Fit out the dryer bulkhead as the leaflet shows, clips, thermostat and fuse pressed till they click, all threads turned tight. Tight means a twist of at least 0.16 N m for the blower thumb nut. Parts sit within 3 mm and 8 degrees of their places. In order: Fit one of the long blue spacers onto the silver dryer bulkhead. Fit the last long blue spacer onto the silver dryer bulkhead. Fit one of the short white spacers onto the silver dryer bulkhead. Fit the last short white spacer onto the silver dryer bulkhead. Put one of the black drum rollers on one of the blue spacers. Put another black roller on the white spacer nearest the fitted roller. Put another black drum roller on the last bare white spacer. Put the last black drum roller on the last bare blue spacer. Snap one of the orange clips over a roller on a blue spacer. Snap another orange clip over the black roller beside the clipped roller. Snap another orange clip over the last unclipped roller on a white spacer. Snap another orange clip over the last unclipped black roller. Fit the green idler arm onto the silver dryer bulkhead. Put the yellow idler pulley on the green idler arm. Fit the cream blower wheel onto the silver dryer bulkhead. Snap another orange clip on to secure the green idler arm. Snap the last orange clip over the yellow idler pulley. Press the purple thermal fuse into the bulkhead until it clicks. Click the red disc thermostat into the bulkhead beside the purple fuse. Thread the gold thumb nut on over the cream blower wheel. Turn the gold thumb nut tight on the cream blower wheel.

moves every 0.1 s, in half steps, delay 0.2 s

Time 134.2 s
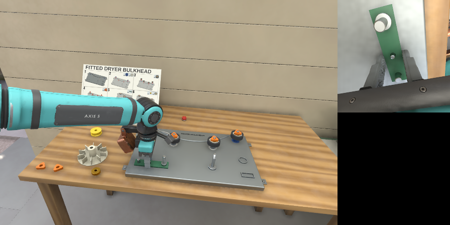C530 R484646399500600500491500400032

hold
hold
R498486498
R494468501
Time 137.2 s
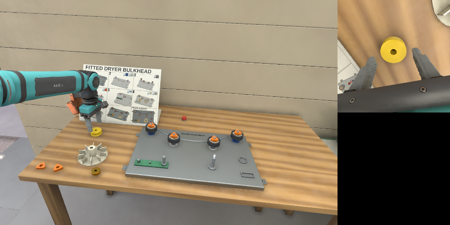C530 R416642452500600500474500403066

hold
hold
R501516498
R501534498
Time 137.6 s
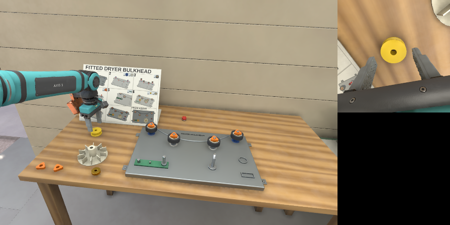C530 R416642452500600500474499404066

R499548498
R499544498
R499530498
R499514498
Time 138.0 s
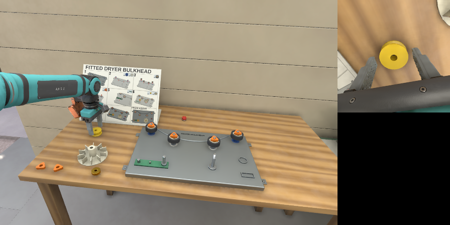C530 R416649452500600499474499404066

hold
R499498498
hold
R500496500502500499460
R499498498502500499460
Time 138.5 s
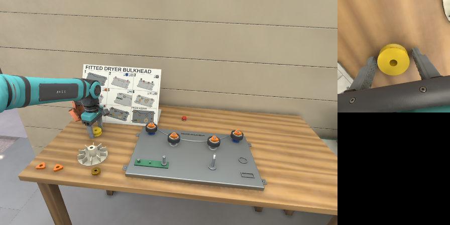C530 R416651452500600500474499404066

R499496498500500500460
R499498498500500500490
R500484500500500500490
R501462498500504500490
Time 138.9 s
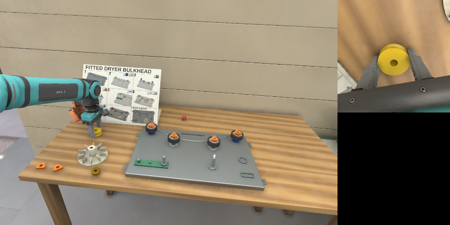C530 R416651452500600500474500404050

R508430492500510500500
R522404481500518500500
R547396467500526500500
R572410451500530500500
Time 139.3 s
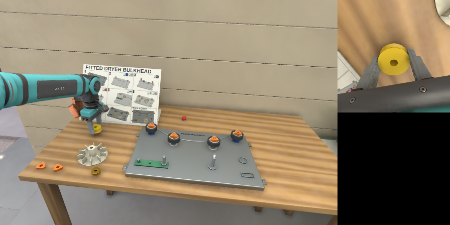C530 R417642451500600500469500405050

R596438436500532500500
R608464427499532498500
R614484424499530498500
R616494424499530498500
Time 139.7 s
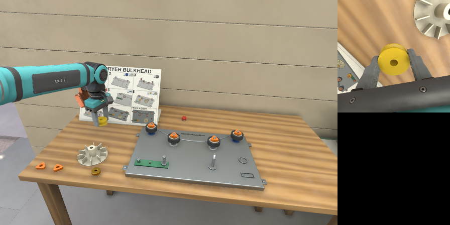C530 R432629442499600500451500413050

R615498424499530498500
R614498422499532498500
R615498420499532498500
R616498421499532498500
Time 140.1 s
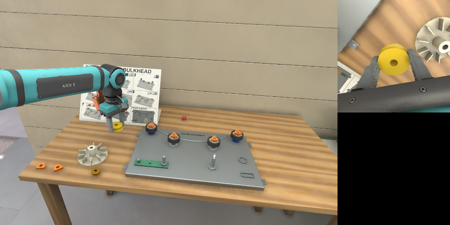C530 R452629429499600500436500423050

R615498421499530499500
R615500422499530499500
R614500422500530497500
R616502424500530497500
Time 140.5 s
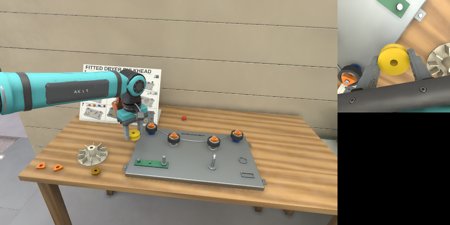C530 R473628415499600500422499437050

R609502426498530499500
R598504433498526499500
R579508447498522499500
R554512463499514497500
